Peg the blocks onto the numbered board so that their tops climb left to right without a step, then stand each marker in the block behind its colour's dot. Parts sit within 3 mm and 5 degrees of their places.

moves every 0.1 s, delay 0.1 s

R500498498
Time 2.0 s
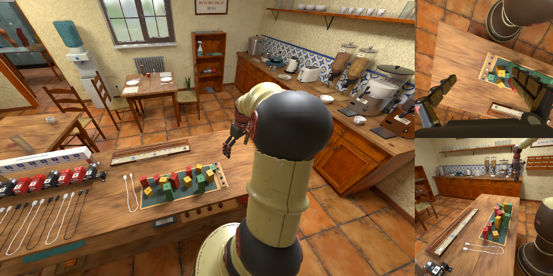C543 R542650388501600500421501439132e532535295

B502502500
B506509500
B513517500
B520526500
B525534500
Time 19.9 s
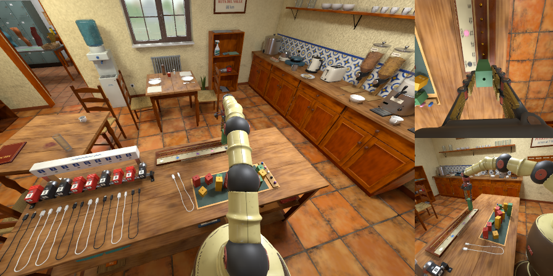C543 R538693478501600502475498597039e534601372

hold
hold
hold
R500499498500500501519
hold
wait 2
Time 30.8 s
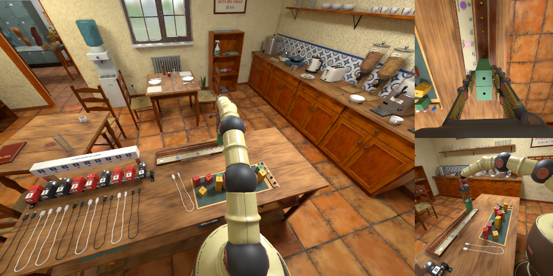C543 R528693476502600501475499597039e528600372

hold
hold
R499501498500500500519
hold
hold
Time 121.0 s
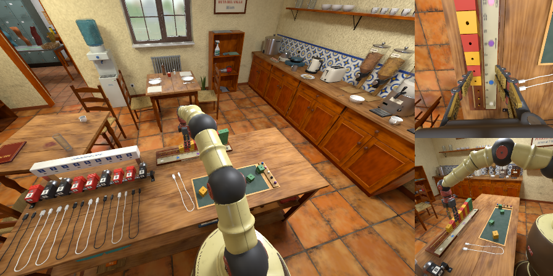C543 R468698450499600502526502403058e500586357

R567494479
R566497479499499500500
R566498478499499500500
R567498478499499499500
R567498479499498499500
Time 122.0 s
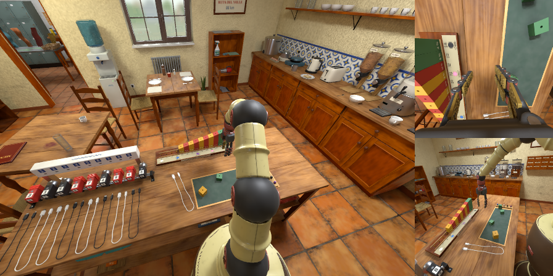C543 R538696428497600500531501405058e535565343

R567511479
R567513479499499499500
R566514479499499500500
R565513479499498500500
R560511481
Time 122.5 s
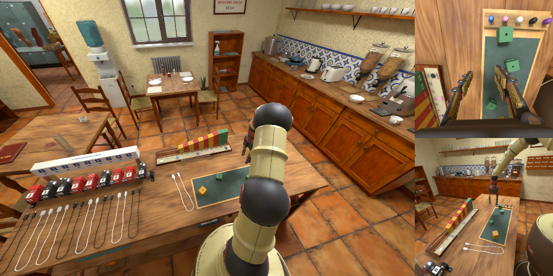C543 R574703417496600499533501406058e552567341

R550509484
R536506488
R522503492500499499500
R510501496
hold
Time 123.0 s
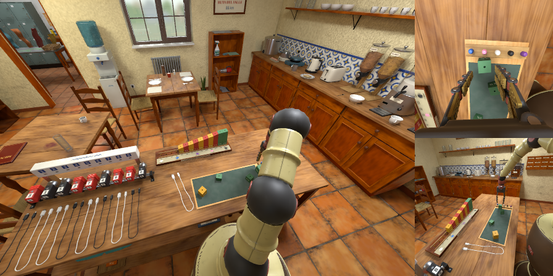C543 R597708410495600498535500406058e564570339

hold
hold
hold
R501504499
R501510499500500499500
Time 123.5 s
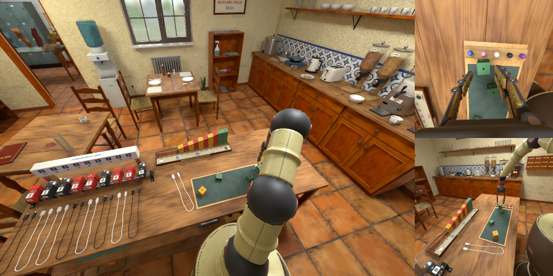C543 R598708410496600498535500406058e564571339

R500517499
R499519500
R499520499
R500516499
R500511498
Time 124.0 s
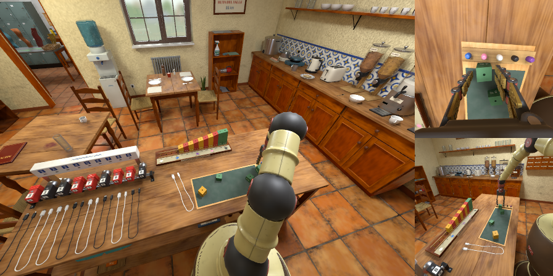C543 R598718410497600498535499406058e566576343

R500506498
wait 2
R500498499
hold
R500498499500500500460
R500498499500500500460
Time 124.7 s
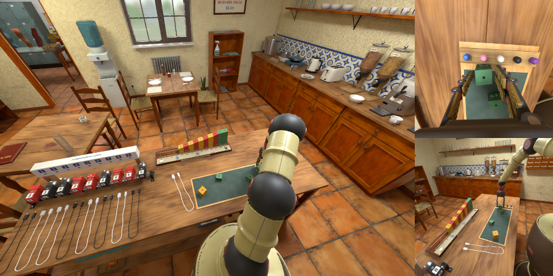C543 R598721410497600498535499406058e567578344

R500498498501500500460
hold
hold
R500498499500500500460
R500499499500500500460
R499499499500500500490
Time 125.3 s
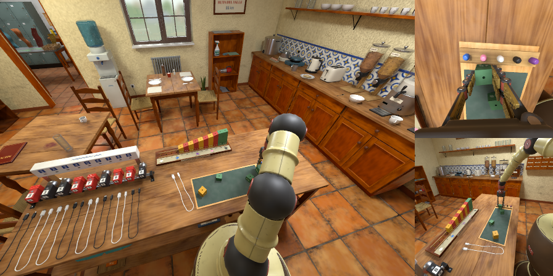C543 R598721410497600499535500406040e567578344

R499499499500500500490
R500499499500500500490
hold
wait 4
R499496499
R498493499500502500500
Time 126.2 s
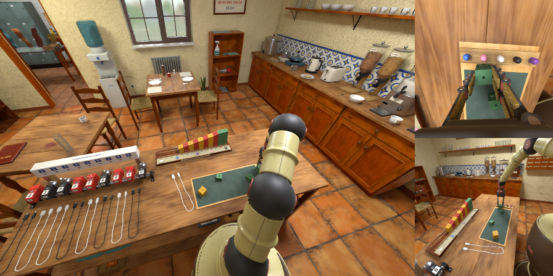C543 R598721410497600499535500406039e567578344

R493488502500507500500
R485485506500514499500
R473486510500525499500
R463490513500535499500
R458494511500541499500
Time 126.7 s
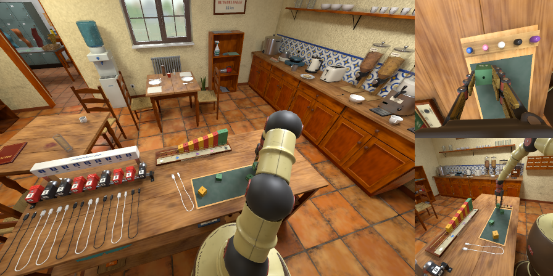C543 R589716413498600499507500400039e562575344

R457496506500543499500
R458498497500544500500
R459498490500544500500
R461499481500544500500
R463500477499542500500
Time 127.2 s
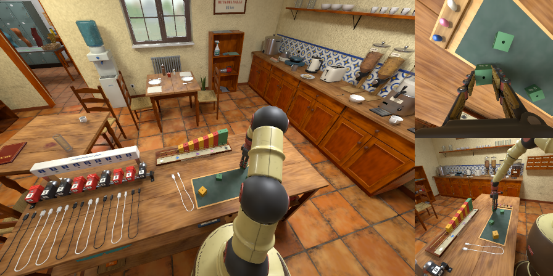C543 R567715414500600501433500426039e550571343

R468502475499537500500
R474504477499531500500
R483503484499521501500
R491501490499511501500
R497500495500505500500
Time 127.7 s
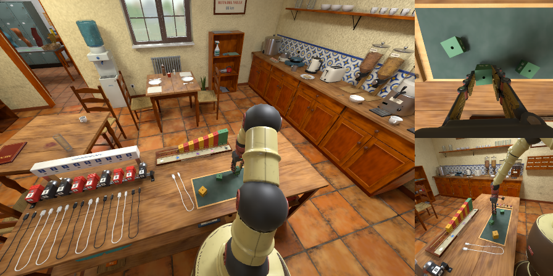C543 R554717404500600500404500472039e542566340

R499499498500502500500
hold
hold
R499501499
R499504499
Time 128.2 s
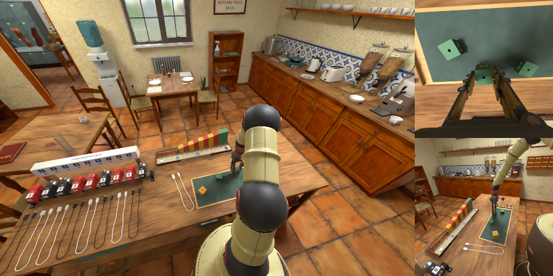C543 R553718403500600499403500475039e542566339

R499505499
R500504499
R500502499
R500501498
hold
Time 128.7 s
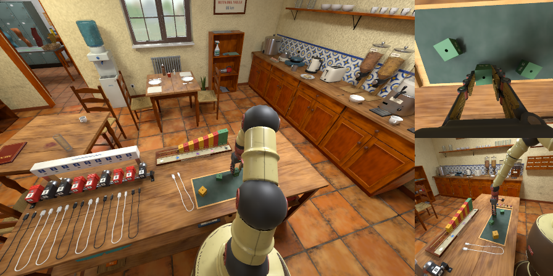C543 R553721403500600499403500475039e542568341

hold
R500499499
hold
R500499499500500500519
hold
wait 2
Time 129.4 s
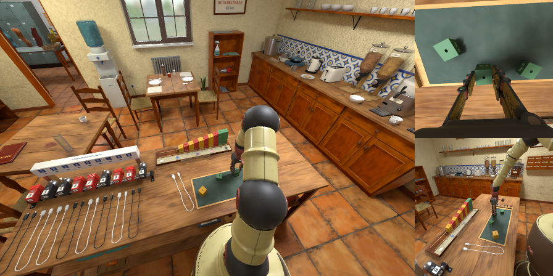C543 R553721403500600499403500475040e542569341

hold
hold
hold
hold
hold
R500494499
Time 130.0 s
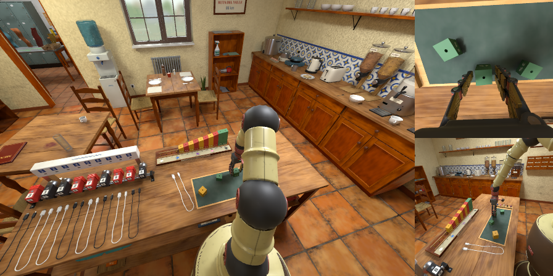C543 R553721403500600499403500475058e542569341

R499489499501501500500
R499480499501506500500
R499473498500513500500
R500471498500523500500
R500474499500532500500
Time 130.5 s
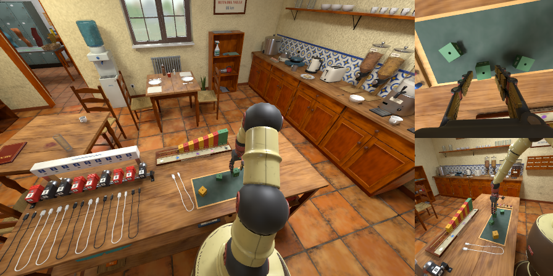C543 R553713403500600500401500488058e541564337

R499481499499538500500
R499486499500541500500
R499492498500542500500
R499496499500543500500
R499499498500542500500
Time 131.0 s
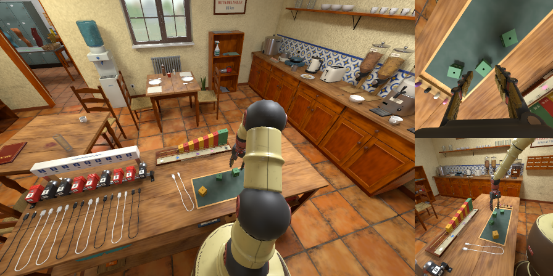C543 R552705403500600500418500558058e540559333

R499500498500540500500
R499502498500535500500
R499504499500528500500
R499503499500518500500
R500502499500510500500
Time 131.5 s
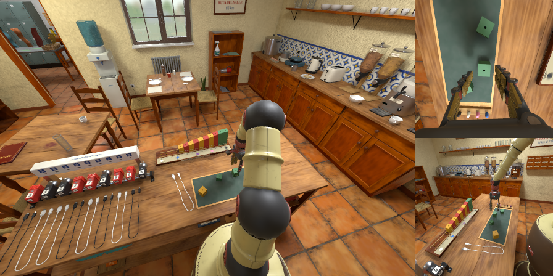C543 R552707403500600500469500595058e540560334

R500500498
R500499498500501500500
hold
hold
R499504499
R499510499
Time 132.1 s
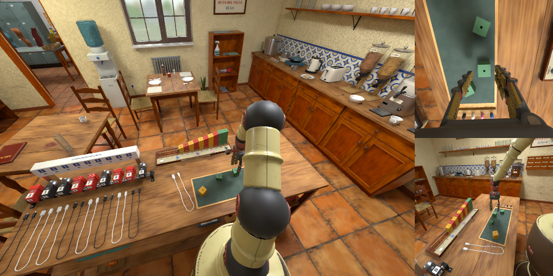C543 R552708403500600500475500597058e540561334

R500517499
R500519499
R500520498
R500517498
R500511498
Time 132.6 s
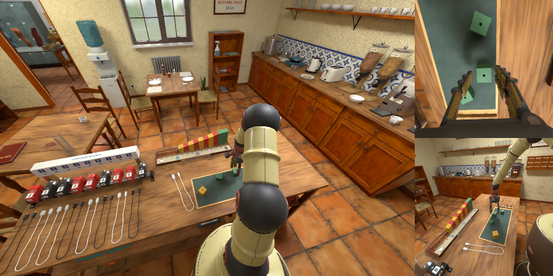C543 R552717403500600499475501597058e541566339

R500506498
hold
R500499499
hold
hold
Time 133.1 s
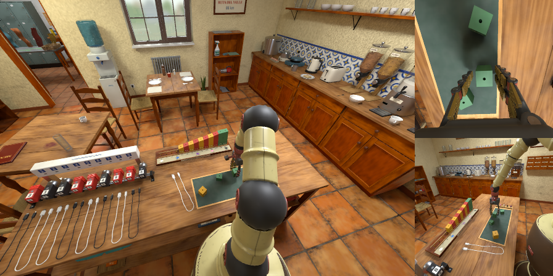C543 R552721403500600500475500597058e541568341

R500498499500500500460
R500498499500500500460
R500498499501500500460
hold
R499498498500500500460
R499498498500500500460
R500499499500500500460
